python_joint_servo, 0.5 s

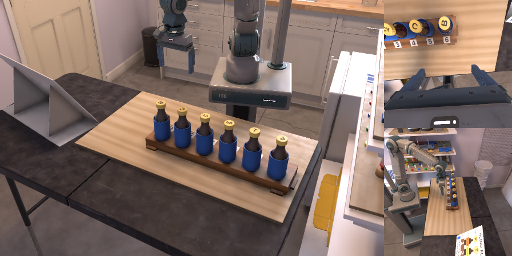R joints -12 7 -47 111 6 64 -20, 404 -206 279, 0 0 -100, -29 -96 0, 110. Torso joints 606. Base. Camera 1541 107 851, -79 -18 -58, -21 98 -1
arm.servo_j([-0.217, 0.120, -0.817, 1.940, 0.098, 1.122, -0.344])
arm.gripper.move(0.110)
torso.move(0.606)
base.move(0.000, 0.000, 0.000)

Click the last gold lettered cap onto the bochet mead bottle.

finish()
